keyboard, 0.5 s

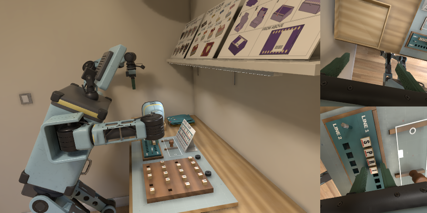R -76 493 1136, 0 100 0, 99 0 14, 32. L -208 203 1472, 0 100 0, 16 0 -99, 110. Base. Camera 554, -2 24 97, 100 8 0

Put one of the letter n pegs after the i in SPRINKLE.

R> d5 r40 s24
